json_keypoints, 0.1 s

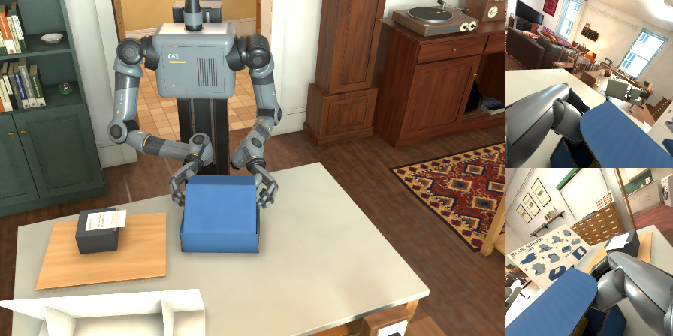R 548 12 913, 84 36 -41, 41 -91 2, 6, tips 16 35 123, 25 61 127, 6 54 124, -13 56 120. L 557 226 908, 83 -37 -42, -42 -91 -2, 0, tips 17 -37 123, 24 -55 126, 6 -52 123, -14 -43 56. Base. Camera 1665 203 1829, -81 1 -58, 0 100 1
{"right": {"points": [447.3, -31.8, 962.0, 542.3, 23.9, 912.5, 553.0, -0.2, 912.9], "thumb": [16.3, 34.7, 123.3], "index": [24.7, 60.6, 126.8], "middle": [5.6, 54.4, 124.2], "ring": [-13.4, 55.8, 119.6]}, "left": {"points": [458.2, 270.2, 958.5, 553.1, 216.5, 907.4, 561.6, 235.0, 907.8], "thumb": [17.5, -36.9, 122.9], "index": [24.2, -55.0, 125.6], "middle": [5.6, -52.4, 123.1], "ring": [-13.5, -42.6, 56.3]}, "base": [0.0, 0.0, 0.000]}

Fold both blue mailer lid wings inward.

{"right": {"points": [433.3, -31.5, 959.9, 525.0, 30.1, 909.3, 540.8, -5.1, 909.7], "thumb": [16.3, 25.1, 123.3], "index": [25.2, 69.1, 125.8], "middle": [5.6, 63.5, 124.2], "ring": [-14.4, 65.4, 120.1]}, "left": {"points": [459.5, 268.3, 955.3, 553.2, 213.4, 903.3, 561.8, 231.4, 903.5], "thumb": [17.6, -48.1, 119.0], "index": [23.2, -41.3, 120.1], "middle": [5.6, -47.0, 120.3], "ring": [-13.4, -42.6, 56.2]}}
